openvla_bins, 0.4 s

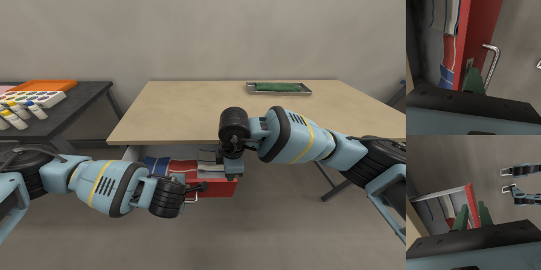R 90 130 458, 9 72 69, 1 69 -72, 24. L -81 207 512, 0 30 95, -1 95 -30, 0. Base. Head 0 43. Camera 1290, 0 -73 -68

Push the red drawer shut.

128 128 128 128 128 128 56 125 107 152 145 129 127 0 128 128 128 128 128
